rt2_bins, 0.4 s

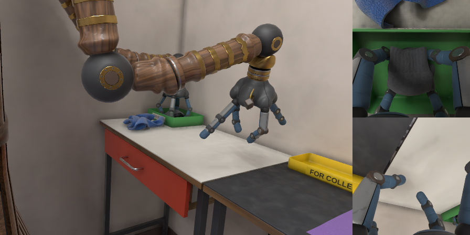R 598 -296 904, 17 24 -96, 17 95 27, 42, tips 0 -30 178, 146 0 158, 0 31 179, -146 0 157. L 745 286 824, 0 0 -100, -71 71 0, 86, tips 0 55 179, 52 0 180, 0 -50 179, -52 0 180. Base. Camera -59 -829 1096, 58 79 -19, 81 -58 8

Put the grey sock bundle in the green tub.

0 128 128 128 128 128 128 200 128 128 128 128 128 128 128 128 128 128 128 128 128 128 128 128 128 128 114 128 128 128 128 128 128 128 122 128 128 128 128 128 128 128
